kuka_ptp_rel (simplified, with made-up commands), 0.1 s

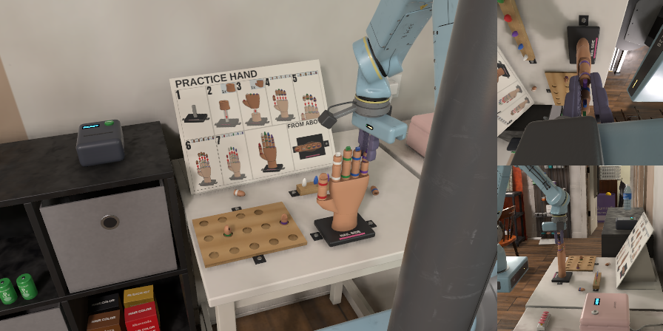R joints -6 12 -18 125 -8 51 47, 427 -64 196, 1 0 -100, -97 -23 -1, 13. Torso joints 472. Base. Camera -216 359 608, 83 -23 -51, -28 -96 -3

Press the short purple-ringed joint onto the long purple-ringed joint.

PTP_REL {A1 0.01, A2 -0.28, A3 -0.06, A4 -0.48, A5 -0.45, A6 0.93, A7 -0.19}
GRIP(8.2)
